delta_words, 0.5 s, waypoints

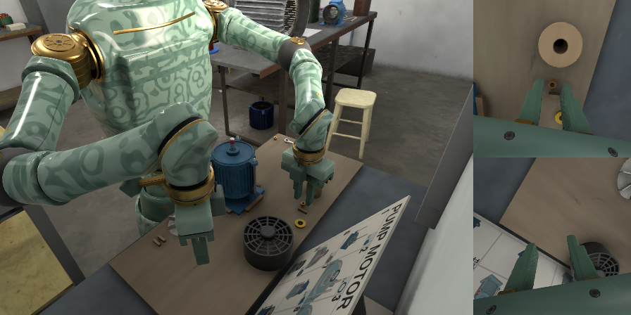R -80 401 316, -1 100 1, -17 -1 99, 39. L 137 510 536, 0 100 0, 71 0 -70, 23. Base. Camera 553, -3 58 81, 100 5 0

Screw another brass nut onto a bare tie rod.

R right 0 L down 15 tipaway 0 B500500500
